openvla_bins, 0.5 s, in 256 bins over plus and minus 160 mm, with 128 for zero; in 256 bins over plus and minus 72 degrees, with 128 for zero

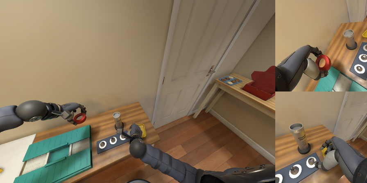R -62 268 606, -49 49 72, 43 -59 69, 29, tips 15 16 124, 16 77 125, 7 44 74, -10 41 65, -22 40 58. L -329 149 519, 0 76 65, -17 64 -75, 51, tips 15 -13 124, 24 -80 126, 6 -79 125, -10 -43 55, -22 -42 51. Base. Camera 1564, 0 -76 -65

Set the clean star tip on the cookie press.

80 142 105 128 123 126 78 128 128 128 128 128 128 128 128 128 128 128 129 128 127 130 128 128 128 128 128 128 97 128 128 128 128 128 128 128 128 128 128 128 128 128 128 128 128 128 128
